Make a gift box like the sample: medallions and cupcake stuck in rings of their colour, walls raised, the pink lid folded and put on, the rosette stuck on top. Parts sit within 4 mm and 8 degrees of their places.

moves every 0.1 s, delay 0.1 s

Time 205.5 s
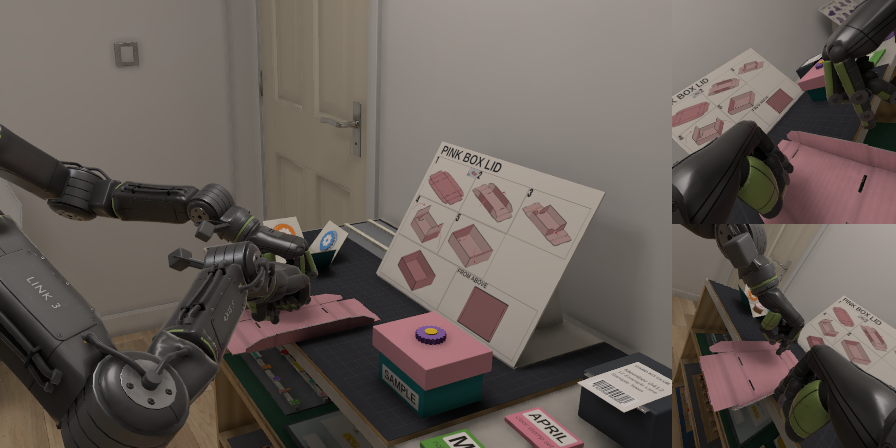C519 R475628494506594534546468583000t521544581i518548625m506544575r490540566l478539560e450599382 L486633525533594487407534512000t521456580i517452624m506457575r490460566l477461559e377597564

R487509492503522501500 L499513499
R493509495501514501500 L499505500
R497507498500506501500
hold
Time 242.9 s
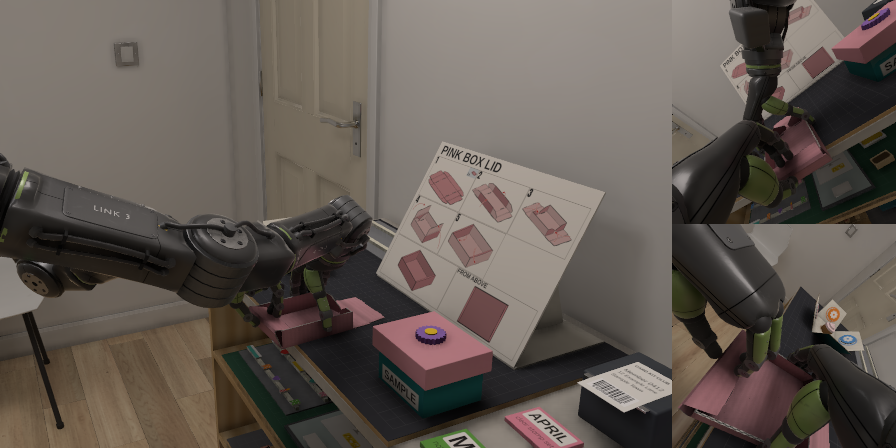C519 R489637524500600502454498589096t516481619i521604624m504603626r487604622l471599605e464580440 L471634512526595516418531451019t515471624i524436625m506437626r490460566l479461560e375619531

hold
L498503501t500499500m501498501
hold
Rl501500500 Lt500499499m501498500
Lt500499499
hold
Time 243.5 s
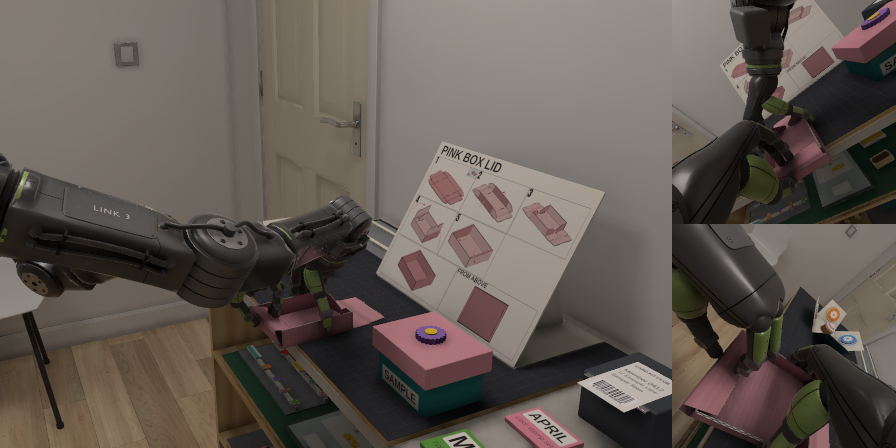C519 R489638524500600502454499589096t516481619i521604624m504603626r487604622l472600605e464580440 L471634512526595516418530451020t515470624i524436625m507435626r490460566l479461560e375619531

Lt500499500
L498502500503499496500m499501500
L497501500506499490500
L498501500507500488500t500498500
L500500501506500489500m500501500
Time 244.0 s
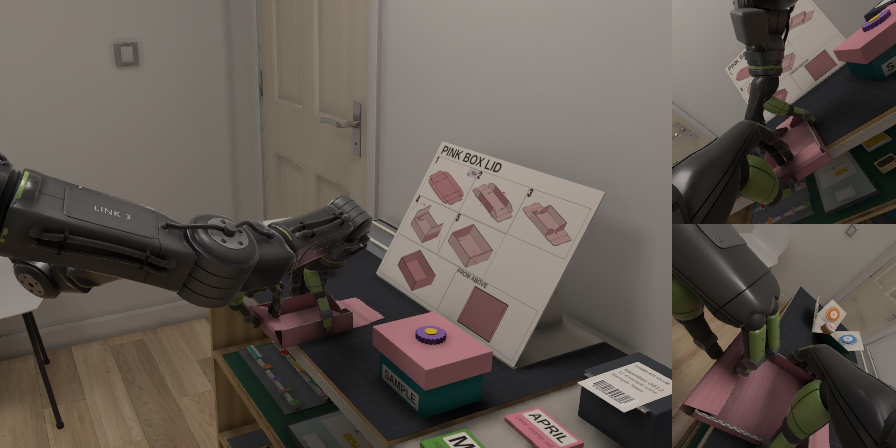C519 R489638524500600502454499589096t516481619i521604624m504603625r487604622l472600605e464580440 L471634513534592521422540453020t515471625i524436625m506435626r490460566l479461560e371620531

L501500502504500493500
L503500502502500497500
L503501502
hold
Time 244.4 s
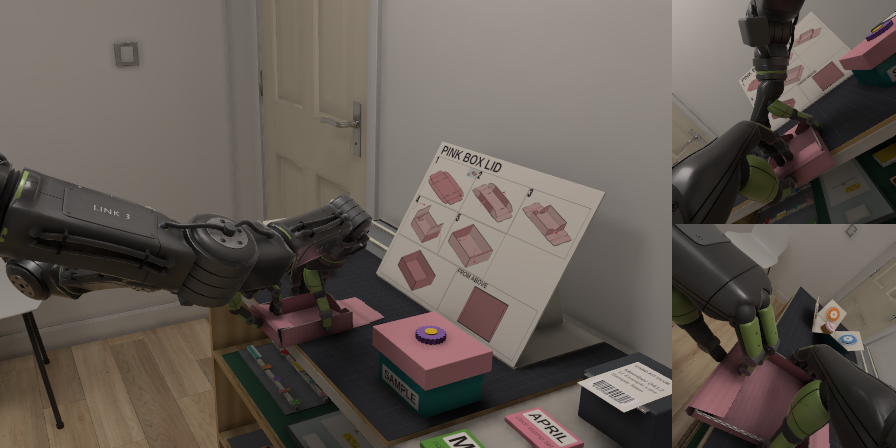C519 R489638524500600501454499589096t516481619i521604624m504603625r487604622l472600605e464580440 L472634514542587526425549455019t515471625i524436625m506436626r490460566l479461560e370621532

Lt501498499
hold
hold
L501499500497500504500
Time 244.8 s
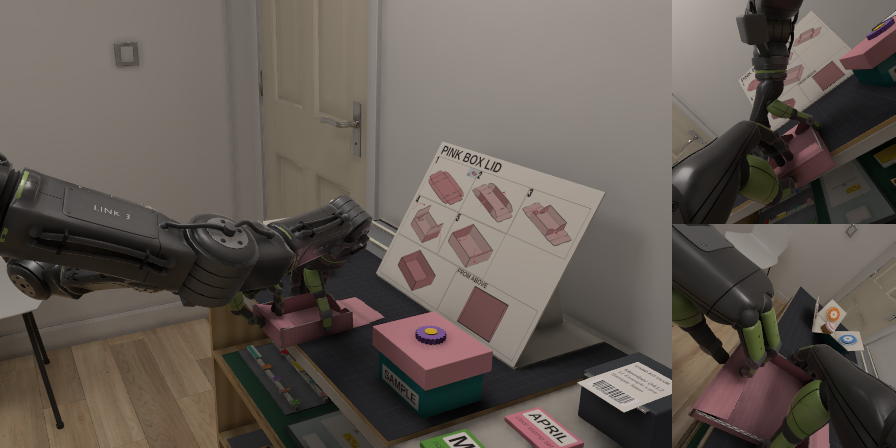C519 R489638524500600501454499589096t516481619i521604624m504603626r487604622l472600605e464580440 L472634514542587526425549455019t515470624i524436625m506436626r490460566l479461560e370621532

L502498500494500510500
L503498501492500513500t500498500
L503500501491500515500e519493500
L503501501491500515500
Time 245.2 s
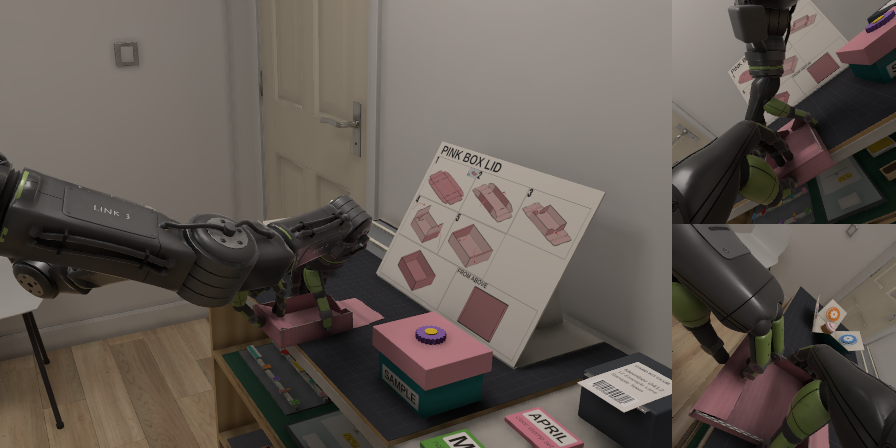C519 R489638524500600501454499589096t516481619i521604624m504603625r487604622l472600605e464580440 L473635514525596515418529450019t515470624i524436625m506436626r490460566l479461560e376619531

L502502502491500515500
Ri501497501l499500500 L502504501492500515500m500500499
L502504501492500514500
L501504501492500514500
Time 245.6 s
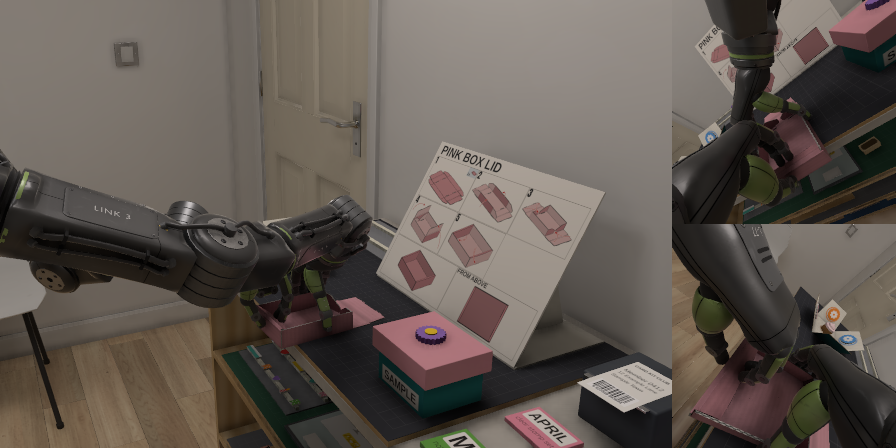C519 R489638524500600502454499589096t516481619i521604624m504603626r487604622l471600605e464580440 L473637514506600504415507448019t515470624i524436625m506436625r490460566l479461560e384615529

L500504501492500513500
L500502500494500509500
hold
Lm500500501
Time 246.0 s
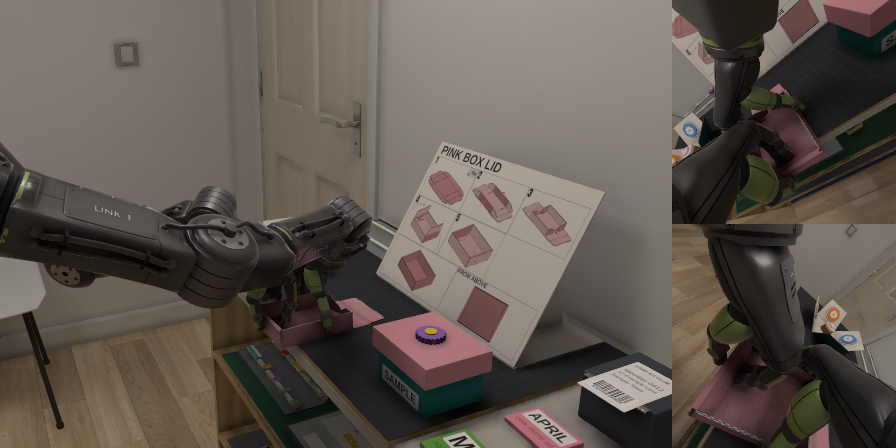C519 R489638524500600502454499589096t516481619i521605624m504603626r487604622l471599605e464580440 L473638514490599493415488449018t515469624i524436625m506436625r490460566l479461560e388613528

Li500500501
L499500500t500499500i500501501m500502501
Lt500501500i500505500m500500499
L498499499i500507500
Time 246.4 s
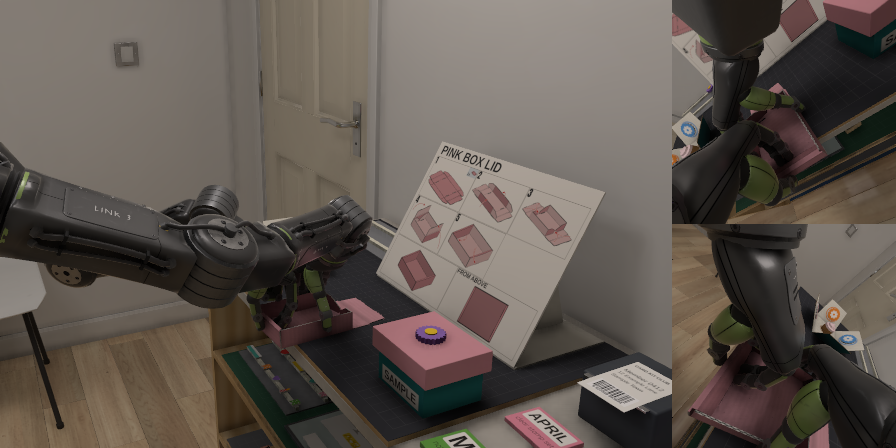C519 R489638524500600501454499589096t516481619i521605624m504603626r487604622l471599605e464580440 L473638514490599493415488449018t515470624i524437626m506437626r490460566l479461560e388613528

Lt500499500i500503500m500501500
L497499499t501492498i499504498m500505499r500500499l500500499
L497499498r500499498l500499498
L497499498t501493498i499504498m500504499r500500497
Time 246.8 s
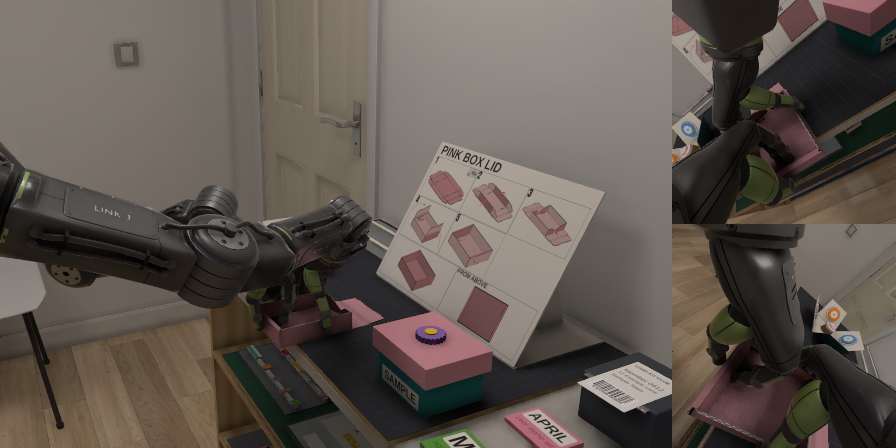C519 R489638524500600501454499589096t517481619i521605624m504603626r488604622l471599605e464580440 L472638513490599493415488449012t515467624i524440625m506439625r490460566l479461559e388613528

Lt500494499m500503499l500499498
Lt500495499i499504499r500500497l501500498
Lt500494499m500503499
Rt497505501i500496501m499494500l501500500 Lt501493498i499505499m500504499l500500498
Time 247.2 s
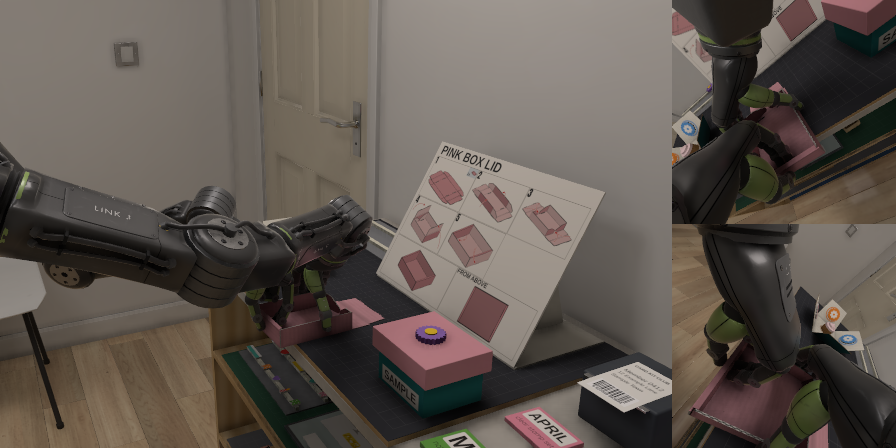C519 R489638524500600501454499589096t517481619i521605624m504603626r488604622l471599605e464580440 L472638513490599493415488449007t515464623i523442625m506441624r490460562l479460556e388614528

L499499500t501492498m499504499r500499498
Lt501490497i500506498m499505498
L498499500502500497500t501489496i500507498m499506498l500500499
L498498499505500492500t501488496i499507498r500499499
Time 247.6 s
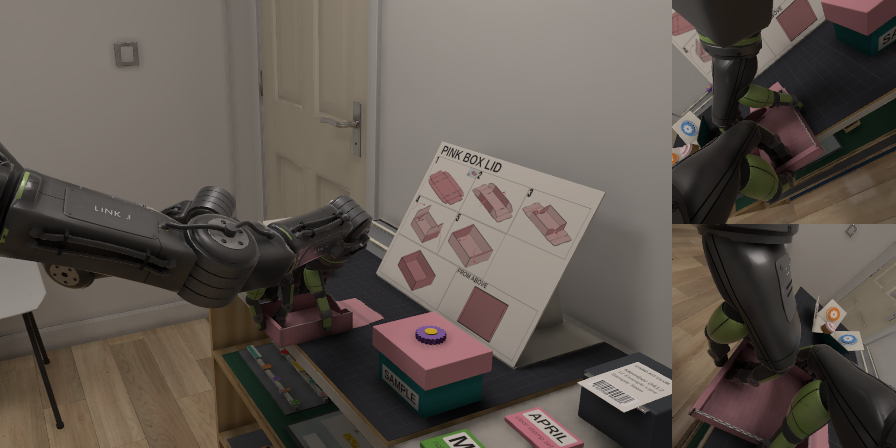C519 R489638524500600501454499589096t516481619i521604624m503603625r487604622l472599605e464580440 L472638513490599494415489449004t515462623i523443625m506443624r490459560l478460555e387614528

L497497499507500489500t501488496m500506498l501499499
L497497499507500488500t501486495i498507498m500506497r500499499
L497497499506500489500t501485494i499508497m500507496r499500499l500499499
L498497499505500492500t501484494i499509497m500508496r499500498l500500499
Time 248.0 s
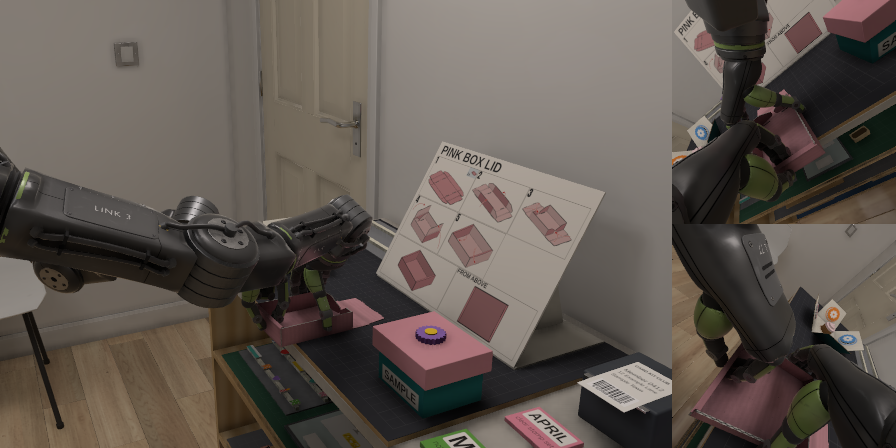C519 R489637524500600501454499589096t515481619i521604624m503603625r487604622l472599605e464580440 L472638513508600505415509449002t515461623i523444625m506444624r490458559l479459554e381617529

L499499500500500500500t501483494m500509496l500500499
L501501501495500508500t501482493i498510496e511493501
L503503501493500512500t501481493i497511496m499511495r500499499l500499499
L502503501493500512500t502480491i497511495r500499499
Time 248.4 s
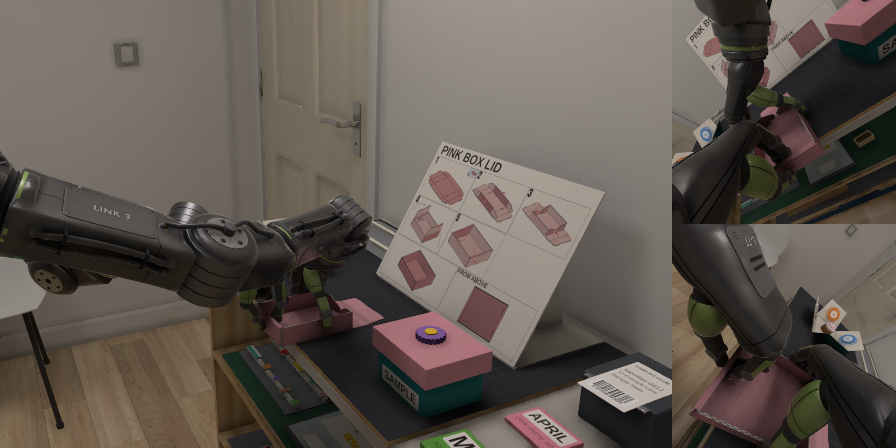C519 R489637524500600501454499589096t515481619i521604624m503603625r487604622l472599605e464580440 L472638513503600501415503448001t515461623i524445625m507444624r490458558l478459553e384615529

Rt499505502m501494501l499500500 L501503501494500510500t502478490m498511494
L500503500495500508500
L499503500497500505500
hold
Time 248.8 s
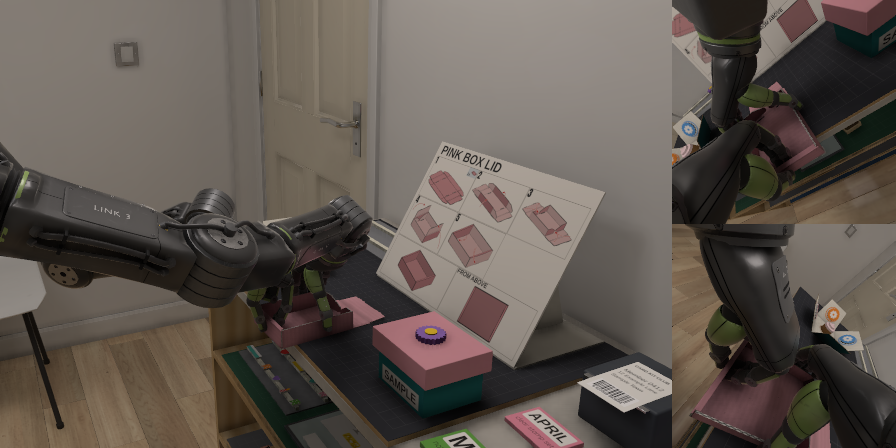C519 R489637524500600502454498589096t515481619i521604624m504603626r487604622l472599605e464580440 L472639513489599493415487449001t515462623i523446624m505446623r490457557l478458552e388613528

hold
L499499500500500500500
hold
hold
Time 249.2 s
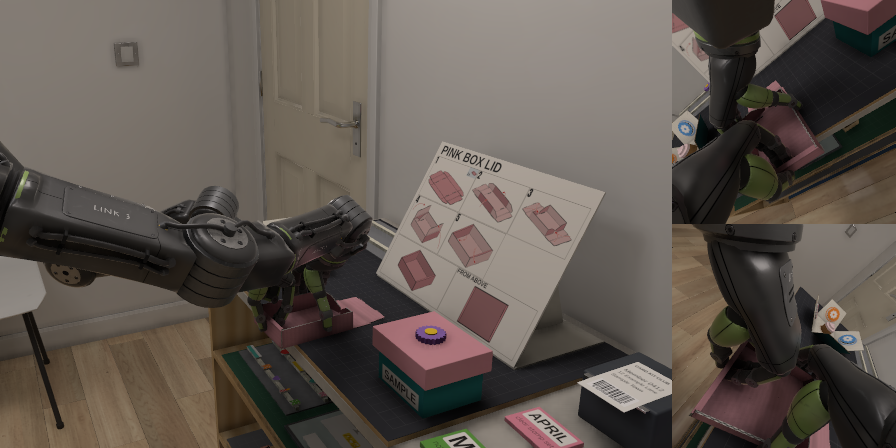C519 R489638524500600502454499589096t515481619i521604624m504603626r487604622l472599605e464580440 L472639513489599492415486449001t515462623i523446624m505446623r490457557l478458552e388613528

hold
L499499500
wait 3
Lt502480492i499508497m500508496r500500499l500500499
Rt500505501l499501500 Lt501491497i500503499m500503499
Lt500501500i500499500m500499500r500500501l500500501
Lt500503500i500497500m500497500r500500501l500500501
Lt500503500i500496500m500496500
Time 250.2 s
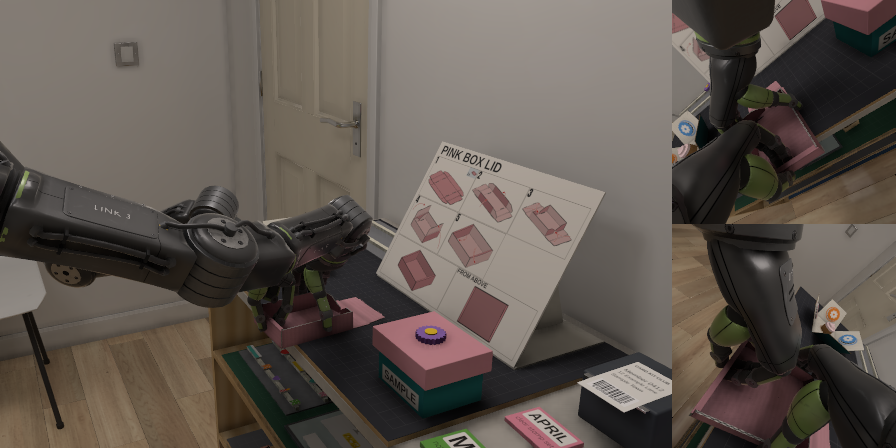C519 R489638524500600502454499589096t515481619i521604624m504603626r487604622l471600605e464580440 L472639513489599492415487449004t515464624i523445625m505445624r490457557l478458552e388613528

Li500497500
Lt500501500m500499500
hold
hold
L498495499e504496505
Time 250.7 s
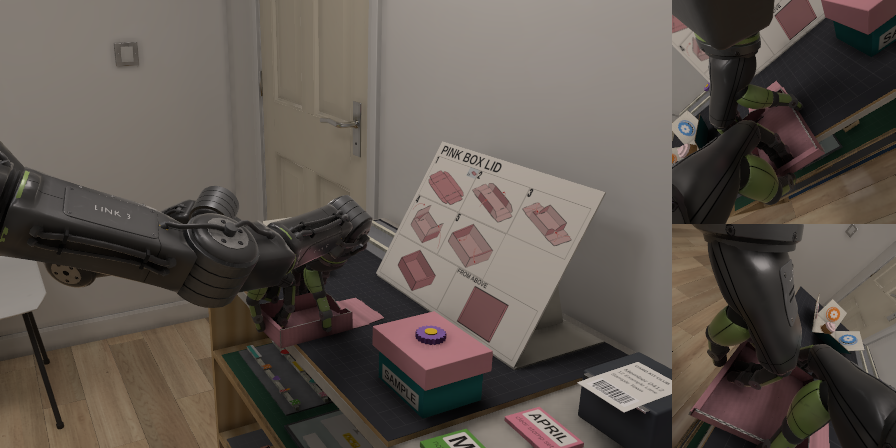C519 R489638524500600501454499589096t516482619i521604624m504603626r487604622l471600605e464580440 L472639513489599492415487449010t514466624i523441625m505442624r490457557l477458552e388613528

L497490500e506493512
L494482498503500495500t500501500i500499500m500499500r500501502l501501502e500496512
L491477496507500489500t500502500i500498500m500497501r500501504l501501503
L490484494506500491500i500497500m501497501r500500504l501502505
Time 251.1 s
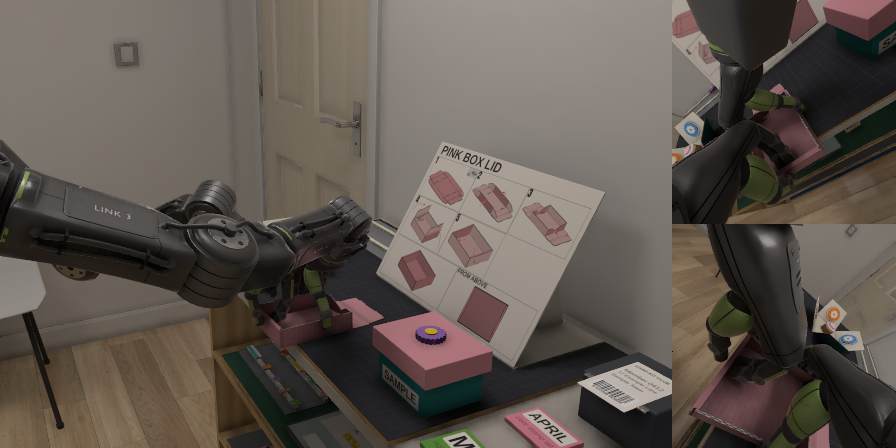C519 R489638524500600501454499589096t516481619i521604624m504603626r487604622l471600605e464580440 L471633512494600496415493448011t514467624i523441625m505441624r490458559l478459553e387612532

L492495496503500496500i500498501r500500503l501502503
L496503498r500500502l501501503
L499506499r500500502l501501502
Ri499497501l501499500 L499504500r500500502l500500502
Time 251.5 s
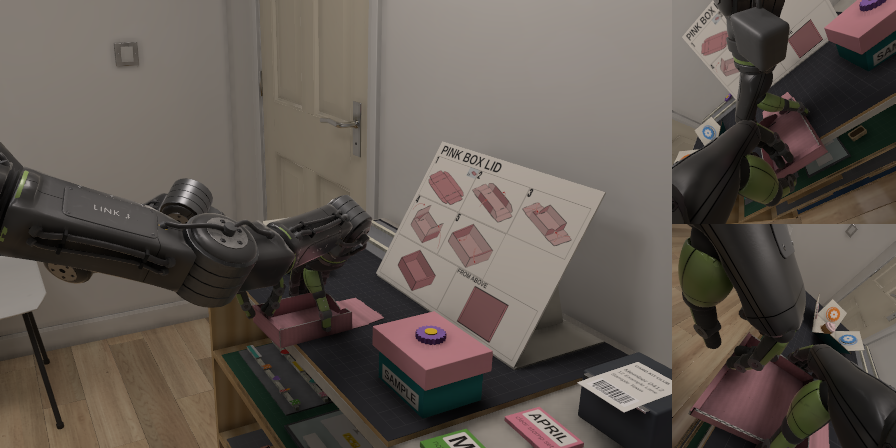C519 R489638524500600501454499589096t516481619i521604624m504603626r487604622l471600605e464580440 L469632511500600500414501448014t514468624i523438625m506439624r490458563l479461558e385613532

Lt501501501i501499500m500498501
L499502500r500501501l500500501
Lm500498502r500501501
hold
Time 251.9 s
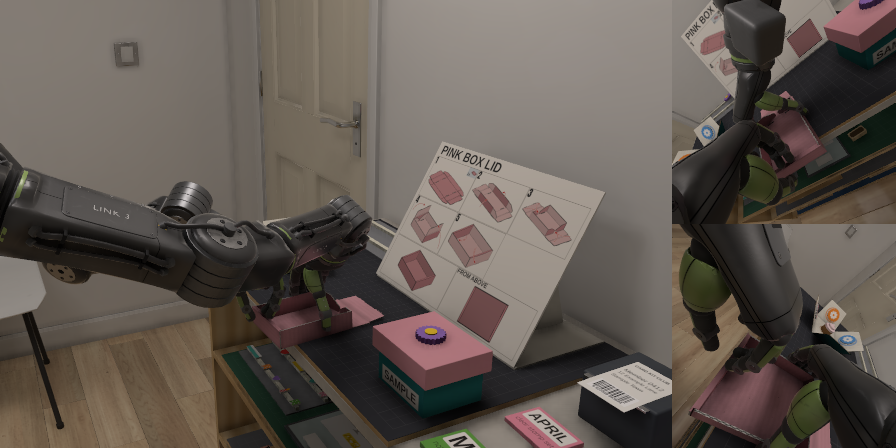C519 R489637524500600502454498589096t516481619i521605624m504603626r487604622l472600604e464580440 L469632511501600501414501448015t515469625i524438625m506440624r490459565l478461559e385613532

Lm500497502r500501501
L499503500
Lm500496502
L498503500
Lm501495503
Rt497505501i500496501l500499501 Lm501495503
Lm501494503
L499504500
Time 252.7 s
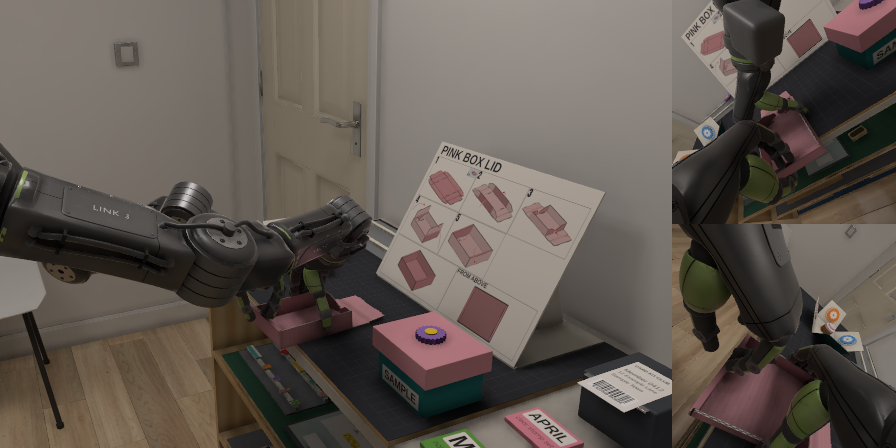C519 R489637524500600502454498589096t516481619i521604624m504603626r487604622l472600604e464580440 L469632511501600501414501448015t515469625i524438625m506440624r490460566l479461559e385613532

L499505500
Lm500493504
hold
Lm500492504
hold
L498505500499500501500m501491504
L498500500
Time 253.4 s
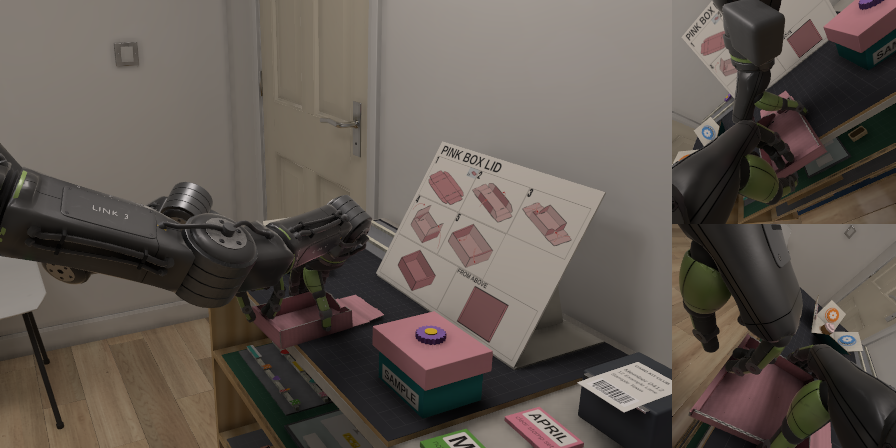C519 R489637524500600502454498589096t516481619i521604624m504603626r487604622l472600605e464580440 L469632511501600501414501448015t515469625i524438625m506440624r490460566l479461559e385613532

L498492501m501491504
L499476504
L500458507500501500500m500499500e518485509
L499448512m500505498e523474524
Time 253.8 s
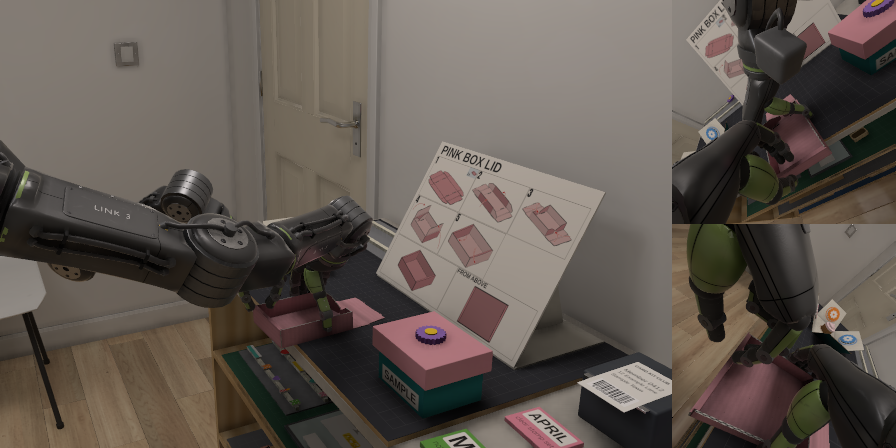C519 R489638524500600502454498589096t515481619i521604624m504603626r487604622l472600605e464580440 L469622513500600500414500449019t515469625i524438625m507431628r490460566l479461559e389610534

L498448520500501500500m499506497e522464537
R499498499500504500500 L498458532e511464543
R498497498500510500500 L498472543499502501500e497474539
R498496497500518500500 L498487551m500501500e485487533
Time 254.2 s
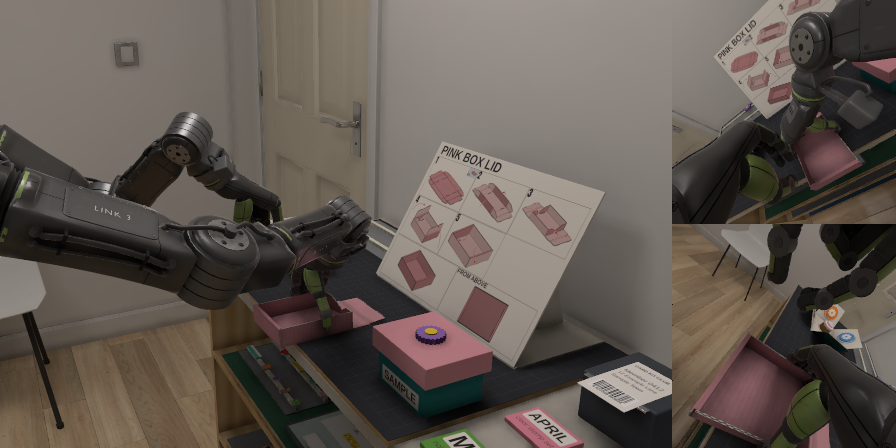C519 R489637524500600501460499592096t515481619i521604624m504603626r487604622l472600605e465581437 L469605526500600500413500450017t515469625i524438625m506437625r490460566l479461559e393597551

R498495496500525500500 L497498556500502500500
R497497494500529500500 L497510553
R497497494500531500500 L498522545500502499500
R498498495500532500500 L499526531
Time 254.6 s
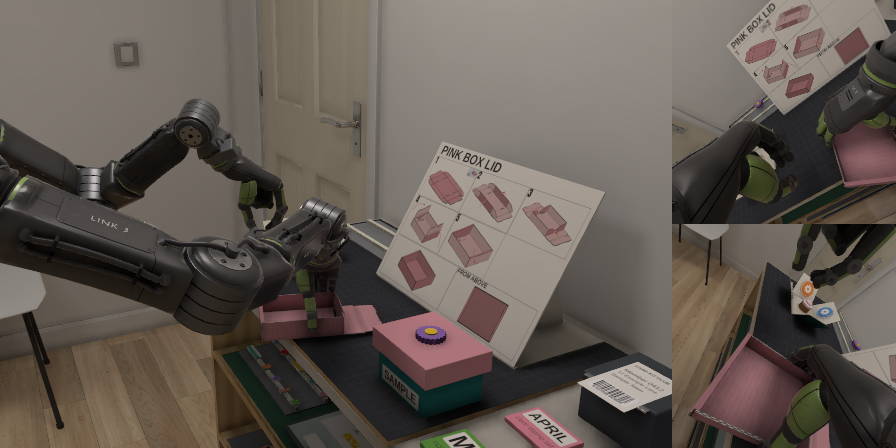C519 R488636522501600500500500600096t515481619i521604624m504603626r487604622l472600605e467583425 L468609549500600499412500453016t515469625i524438625m506438626r490460566l479461559e382596561

R498499495500531500500 L499523519
R498499495501531500500 L499515509
R498499495501531500500
R499499495500531501500t499505502i499497501r501497501l499499500
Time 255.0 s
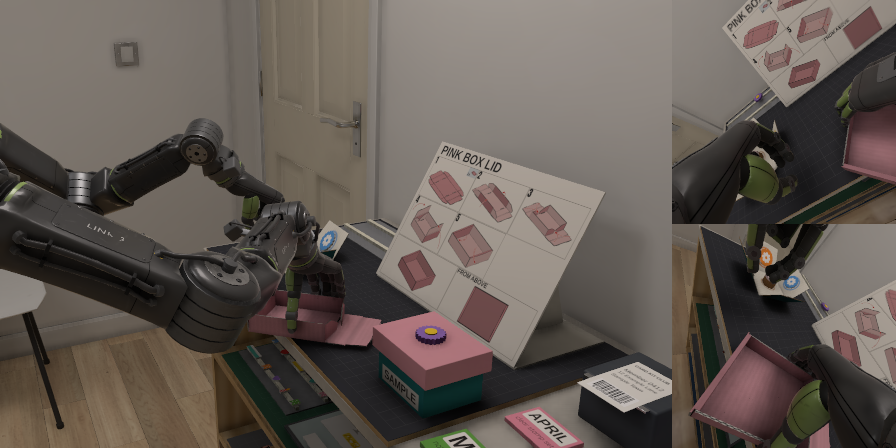C519 R488637520501600500545499589096t515481619i521604624m504603626r487604622l472600605e466586421 L468616554500600499412500453016t515469625i524438625m506438626r490460566l479461559e378598562

R499498495500531500500
R498500495500532500500 L500499499
R498501495500531500500
R499501496500527500500r500498500l500501500e494505516
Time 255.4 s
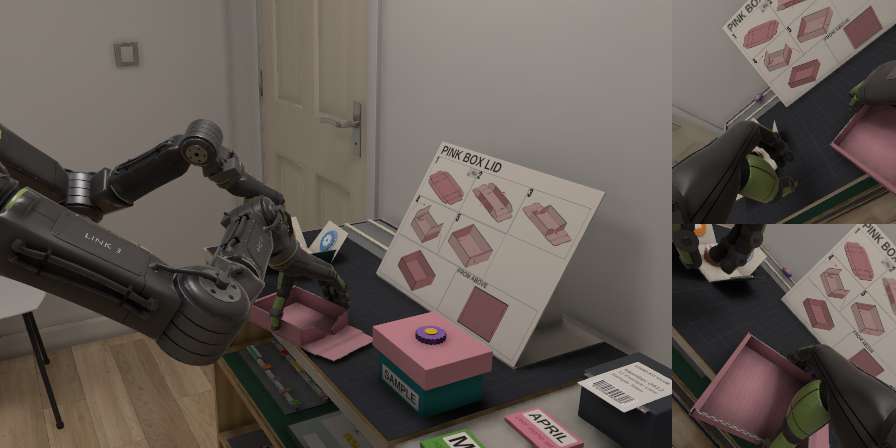C519 R487637518501600500581500559096t516481619i521604624m504603626r488604622l471599605e462591426 L468616554501600500412500453016t515469625i524438625m506438626r490460566l479461559e378598562

R499502497500520500500
R499502498499512500500m501495500l501501500
R499500498
R499499499500501500500
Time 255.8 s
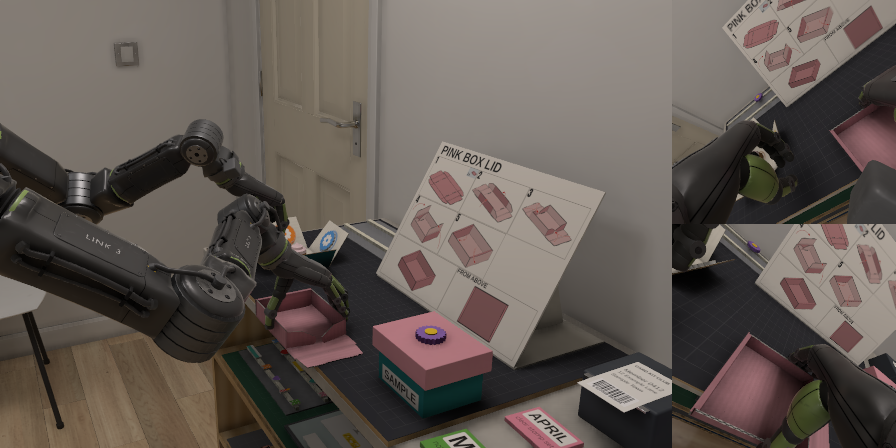C519 R487638517501600499591500542096t516482619i521605624m504603625r488604621l471600605e461592429 L468616554501600500412500453016t515469625i524438625m506438626r490460566l479461559e378598562

hold
hold
Lt500502501i500495501m500499500
Lt499519502i501476500m500486501r500500503l500500502
Lt498541498i500457495m500462498r498488532l500499518
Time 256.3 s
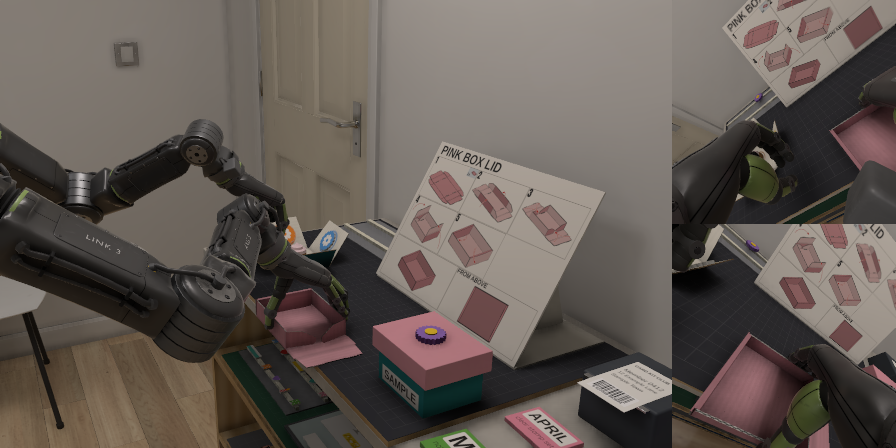C519 R487638517501600499591500541096t516482619i521605624m504603625r488604621l472600605e461592429 L468616554501600500412500453019t515470625i524435626m506437626r490460566l479461560e378598562

Lt499555487i499445485m499444488r494451549l496476542
Lt499548482i497455482m498451485r495417536l490435537
Lt499530483i497473485r497420508l488417507
Lt501514489m499486491r502452490l491437485
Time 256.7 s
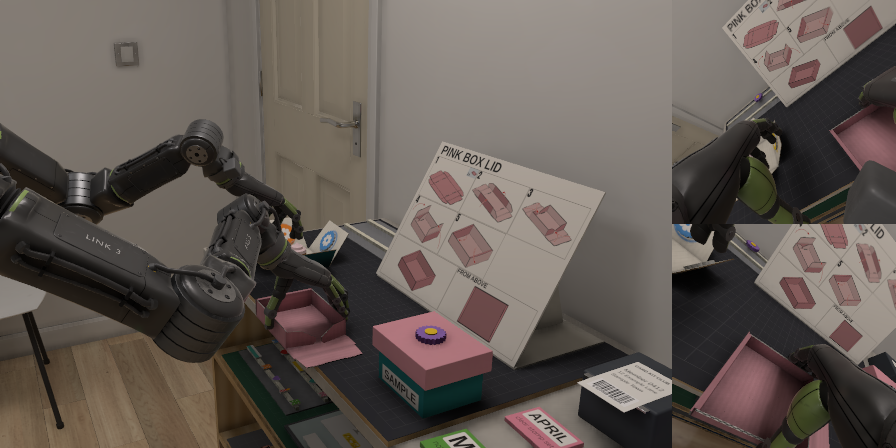C519 R487638517501600499591500541096t516482619i521605624m504603625r488604621l472600605e461592429 L468616554501600500412500453096t514531611i522374610m505377613r485387613l470404604e378598562

Lm499492495r503482491l499472481
Rt498505501i501496501m500495500r500497501 Lt502501499i499501501m500497499r502497499l503495494
Rt499502501i500498501m500497501r500499500 Lt501492507i500511509m500509508r501510508l505505505
Rt500499500i500501500m500501500r500501500 Lt500491508i500502502m500501500r500506505l503503503
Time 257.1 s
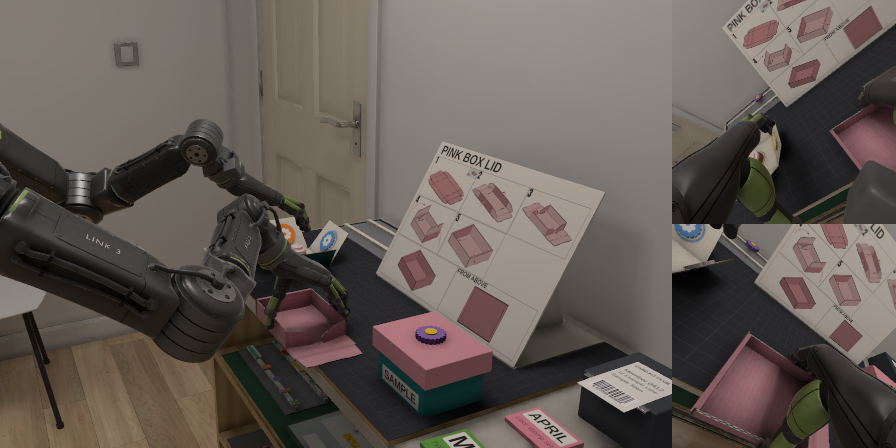C519 R487638517501600499591500542096t516482619i521604624m504604625r488605621l472600605e461592429 L468616554501600500412500453096t515536607i521371608m504371610r487370606l469378587e378598562

Rt499497499i499503499m500502500r500502500l500502499 Lt500492506i500504502m500503501r500505504l502503503
Rt500496498i500504498m500504499r500504499l500503498 Lt500498501i500505504m500505504r500504503l501503503
Rt501491494i500509493m500513492r500512493l500512492 Li500504504m500504504
Rt499491494i500512492l500516488 Li500503503m500504504
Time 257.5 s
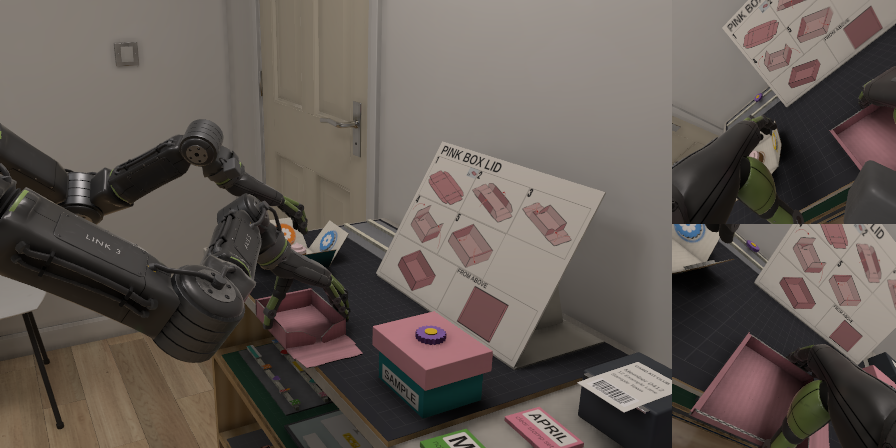C519 R487638517501600499591500542096t515478618i521608622m504607625r487608621l472602604e461592429 L468616554501600500412500453096t515527614i521378614m504377615r488379613l472382592e378598562

Rt498496497m500512492 Lt500499501i500503502m500503502
Rt499501500i500506497r500507496
hold
Lt500498501
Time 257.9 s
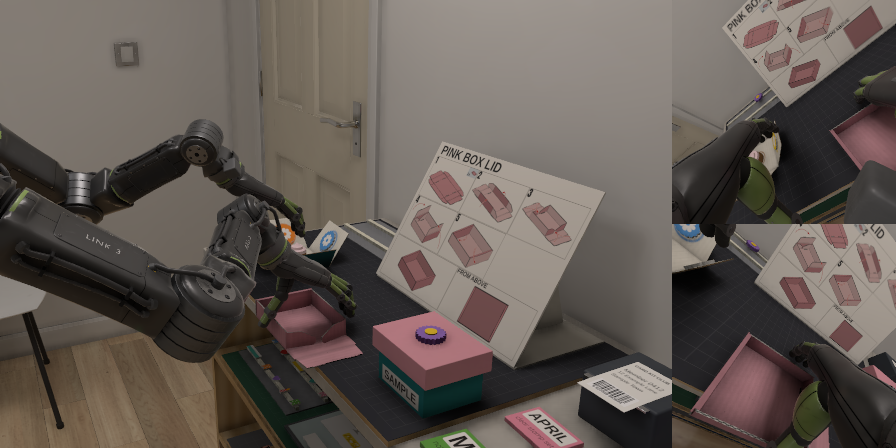C519 R487638517501600499591500542096t514472614i521620615m504620616r487620614l472617593e461592429 L468616554501600500412500453096t515527615i521382617m504381618r488381614l472384593e378598562

Ri500501500 Lt500495503i500504502m500502501
Lt500488505i500508503m500504501
Lt500500501i500499500m500499500
Lt500503498m500498499
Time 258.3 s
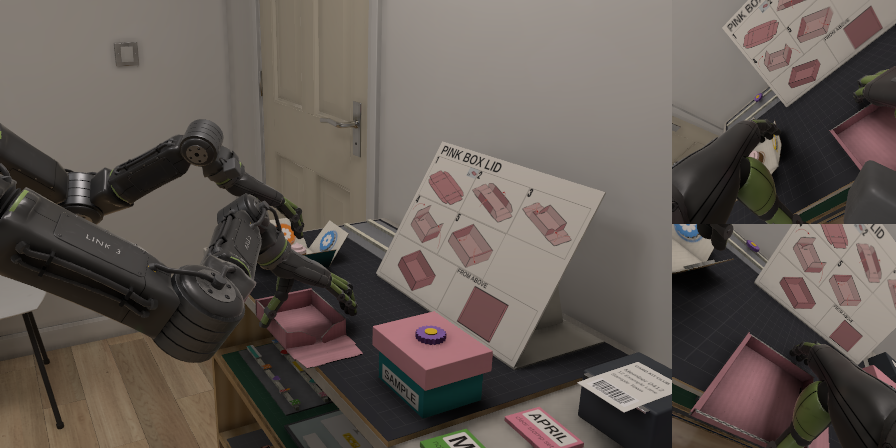C519 R487638517501600499591500542096t515473614i521621615m504621616r487622612l472617593e461592429 L468616554501600500412500453096t515519619i521387619m504384619r488381614l472384593e378598562

R500494499l500501499 L500495497t500506497
R499486499500500499500 L502488494
R495478495501500497500 L505480487
R489474490503499495500 L509473479
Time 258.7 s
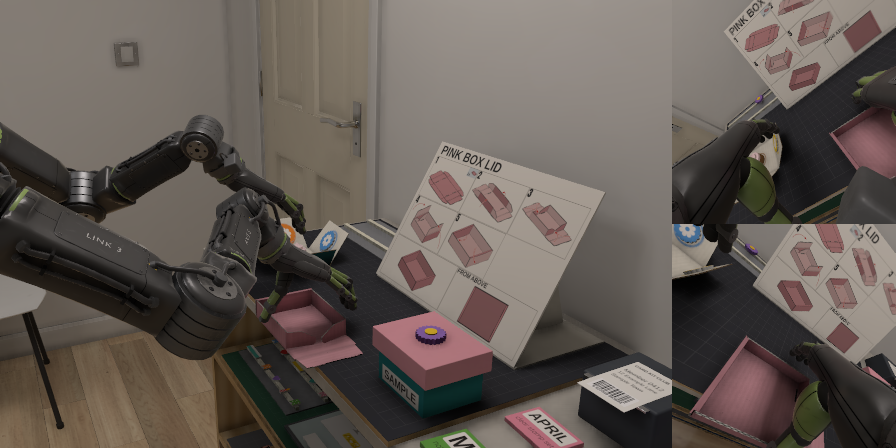C519 R487633517503600500591498542096t515473614i521621615m504621616r487622612l472617593e462591429 L469612552501600499412500453096t515524616i521382617m504381618r488381614l472384593e381597561

R480479482504499493500 L514474469
R470489473505499490500 L518482461
R461499467506498487500e494514465 L519496459
R457505463507498485500e490515463 L518511462e519498481
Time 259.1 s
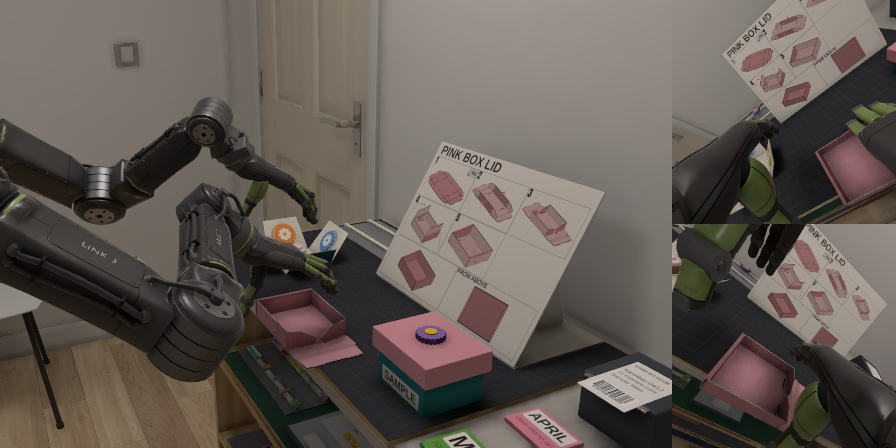C519 R475627506517598508588481543096t515473614i521621615m504621616r487622612l472617593e461595417 L477605537500600499412500453096t515524616i521382617m504381618r488381614l472384593e394594554

R454508462507498485500e486517464 L514527470e509500490
R453509462507498485500e483518466 L509539479e500507493
R455508464507498486500e481516470 L506542486
R458507466507498487500e481514473 L504538490
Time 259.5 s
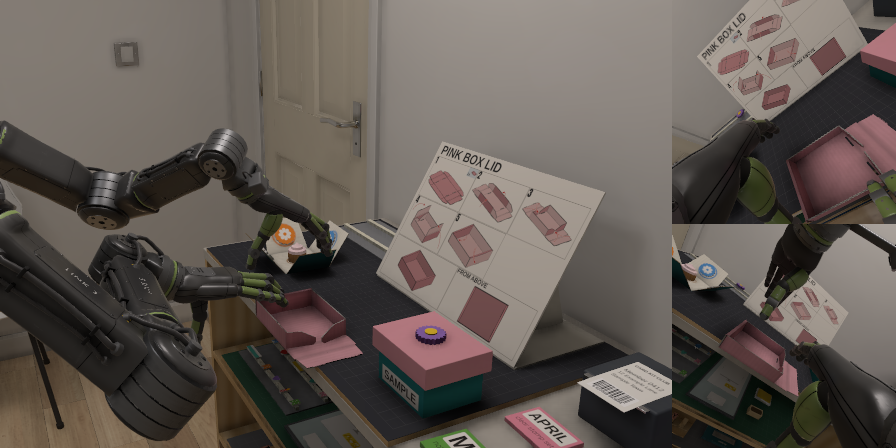C519 R457630490538590520580457541096t515473614i521621615m504621616r487622612l472617592e454602402 L482620527500600500412500453096t515524616i521382617m504381618r488381614l472384593e395597549

R467506472505499489500e484511480 L502527494
R477505481503499493500e488508487 L500516497
R486503490502499496500e493504493 L500506500
hold
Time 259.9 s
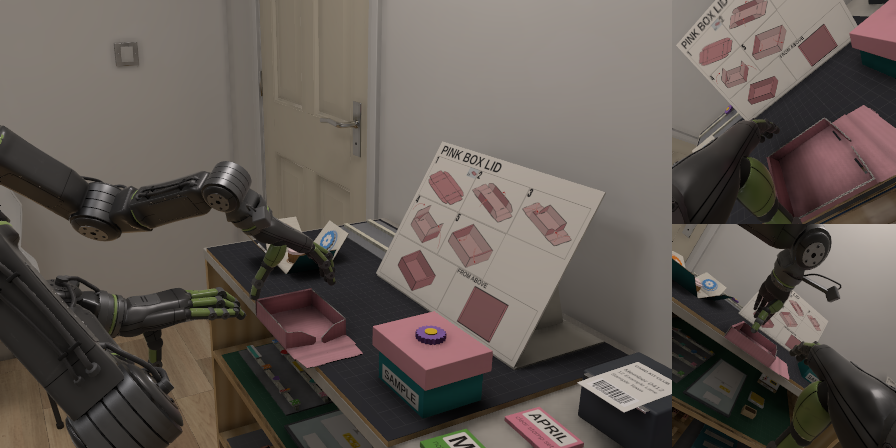C519 R447632481548584526574445539096t515473614i521621615m504621616r487622612l472617592e449606395 L483628525500600500412500453096t515524616i521382617m504381618r488381614l472384593e394600547

L499499500
hold
hold
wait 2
R499500500 L499498501
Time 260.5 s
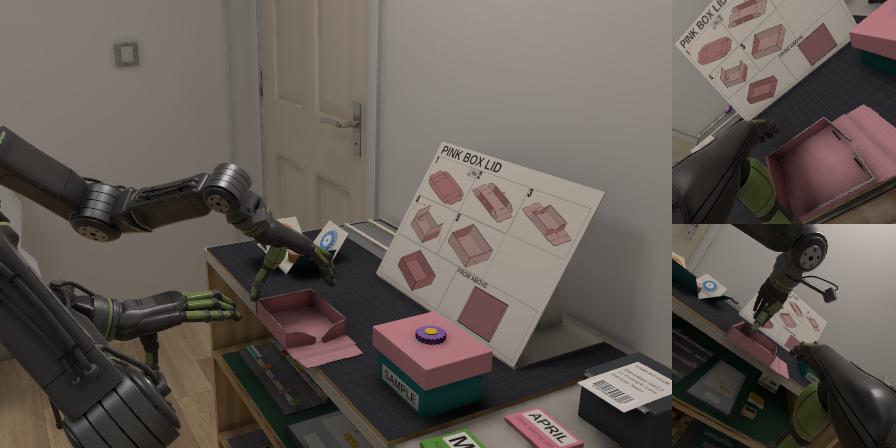C519 R447632481548584526574445539096t515473614i521621615m504621616r487622612l472617592e449606395 L483629525501600500412500453096t515524616i521382617m504381618r488381614l472384593e394600547

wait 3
Ri501499500
Rt500503502i501495503m501498502r500489504l500499501
Rt501508506i502490507m501493506r500454503l501476513
Rt500513508i502488508m502488508r501424477l504440507
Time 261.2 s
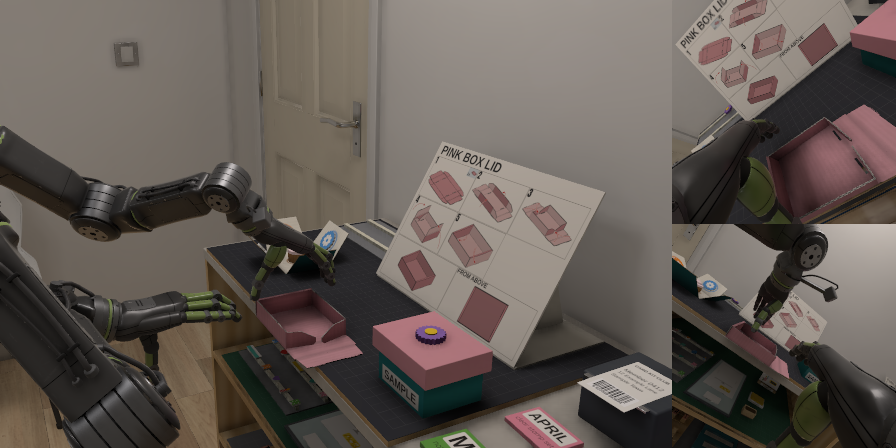C519 R447632481548584526574445539096t515474615i522618616m504620617r487616615l472616593e449606395 L483628525501600500412500453096t515524616i521382617m504381618r488381614l472384593e394600547

Rt500512506i502489506m502488507r502435456l507426479
Rm501491504r502464453l506447457
Rr501491476l503480460
Ri500499501r501498493l500498483
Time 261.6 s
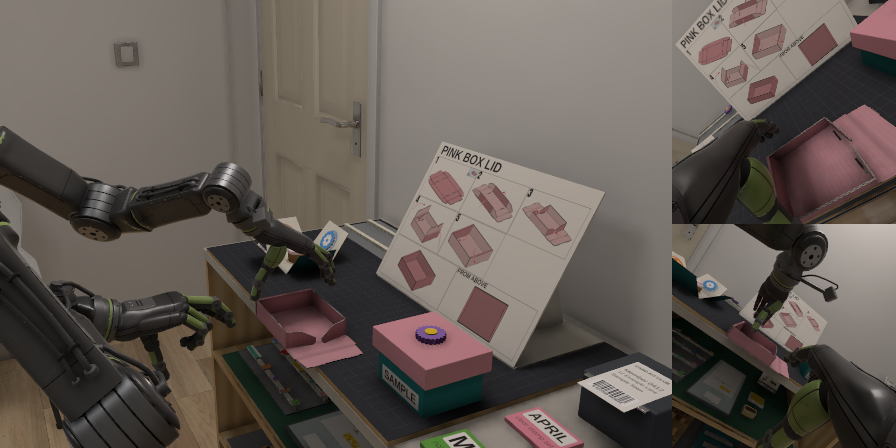C519 R447632481548584526574445539096t515487623i524606624m506607625r489541572l479538572e449606395 L483628525501600500412500453096t515524616i521382617m504381618r488381614l472384593e394600547

Rr500500498l501500497
Rr500500498l501500498
Rr500500498
Rr500500498l500500498
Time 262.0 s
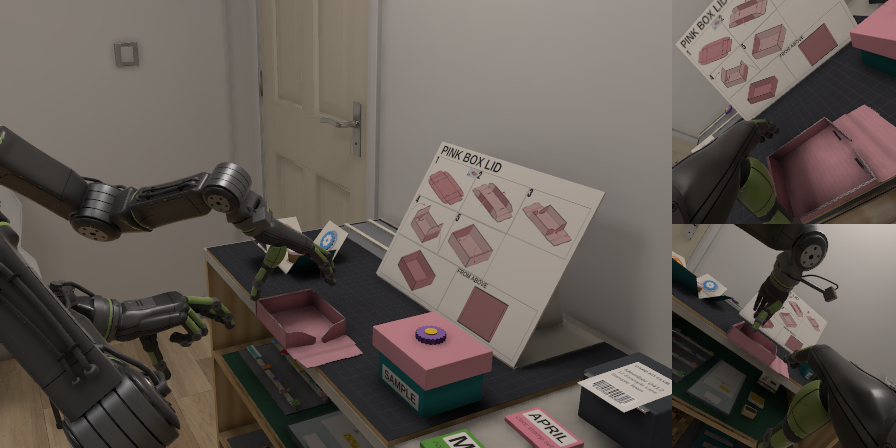C519 R447632481548584526574445539096t515488623i524606624m506606625r490540569l479539562e449606395 L483628525501600500412500453096t515524616i521382617m504381618r488381614l472384593e394600547

Rr500500498l500500499
L499504499
L499513499
L500520500
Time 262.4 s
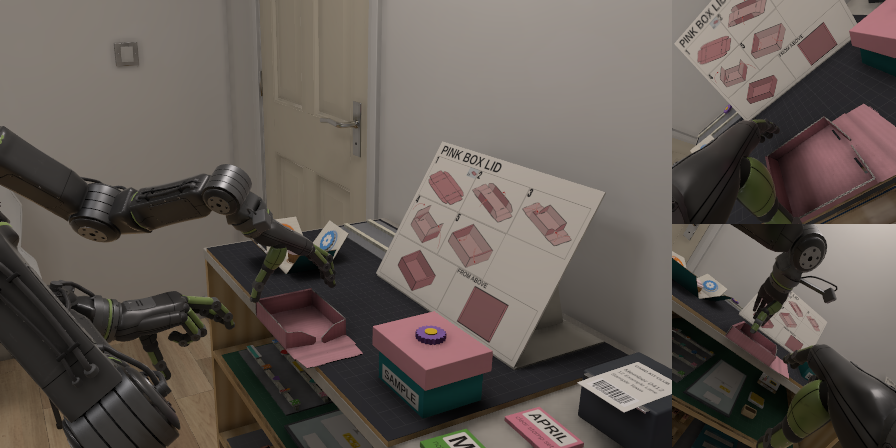C519 R447632481548584526574445539096t515488623i524606624m506606625r490540567l479539560e449606395 L483632525500600500412500453096t515524616i521382617m504381618r488381614l472384593e393601547

L501522501
L500517500
L499507499
hold
